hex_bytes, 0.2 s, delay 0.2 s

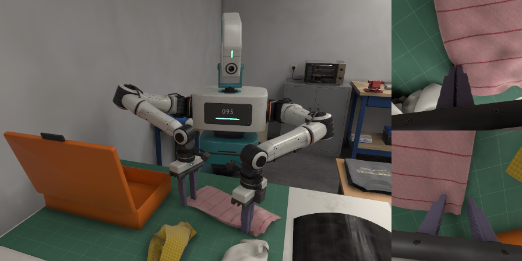R -35 610 917, 3 100 -2, -67 1 -74, 42. L 154 615 756, -4 100 3, 66 0 75, 2. Base. Camera 629, 0 34 94, 100 1 0

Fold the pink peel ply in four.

7FB7FC80B800800800AC7800800800800800800FFF800800800
